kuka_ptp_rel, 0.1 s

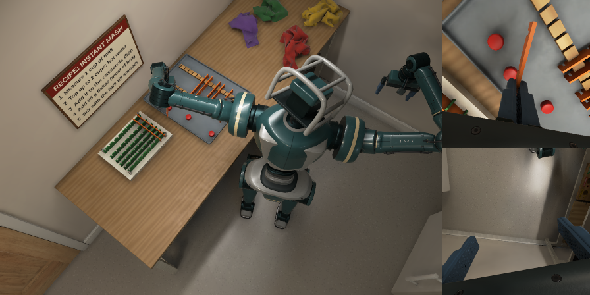R joints 6 115 17 117 124 -98 32, 313 -365 1161, 0 0 -100, 0 100 0, 110. L joints 30 116 -69 93 -64 55 -8, 215 642 910, 0 0 -100, 32 -95 0, 3. Torso joints 401. Base. Camera -610 72 2379, 38 14 -91, 27 -96 -3

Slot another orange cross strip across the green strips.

L: PTP_REL {A1 0.45, A2 1.35, A3 -2.87, A4 -0.49, A5 2.07, A6 -1.12, A7 0.76}
L: GRIP(0.0)
